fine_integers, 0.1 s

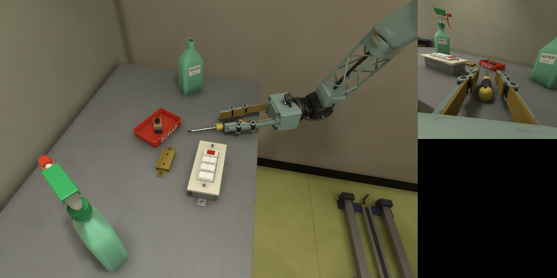R 909 -489 42, 93 37 -7, 37 -93 0, 52. Base. Camera 904 151 631, 7 -67 -74, -98 -17 5
90892,-48910,4216,-20897,-3960,-19499,5237,0,0,0

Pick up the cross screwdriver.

91078,-48876,2506,-20925,-3936,-19515,5237,0,-17,0
